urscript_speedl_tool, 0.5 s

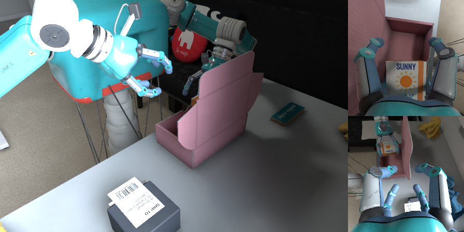R -45 261 500, 66 65 37, 4 46 -89, 52, tips 0 -33 123, 33 0 123, 0 33 123, -33 0 123. L 84 438 685, -36 82 -44, -92 -40 1, 122, tips 0 64 123, 63 0 123, 0 -72 120, -72 0 120. Camera 575, -1 59 81, 100 2 0

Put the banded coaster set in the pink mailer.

speedl(in_tool([0.000, 0.000, 0.000, 0.00, 0.00, 0.00]), a=5) # right
rq_move(150) # right
set_thumb([0.000, 0.000, 0.000]) # right
set_index([0.000, 0.000, 0.000]) # right
set_middle([0.000, 0.000, 0.000]) # right
set_ring([0.000, 0.000, 0.000]) # right
speedl(in_tool([0.052, 0.065, 0.058, -0.11, -0.09, 0.21]), a=5) # left
rq_move(38) # left
set_thumb([0.000, 0.000, 0.000]) # left
set_index([0.000, 0.000, 0.000]) # left
set_middle([0.000, 0.002, -0.002]) # left
set_ring([0.000, 0.000, 0.000]) # left
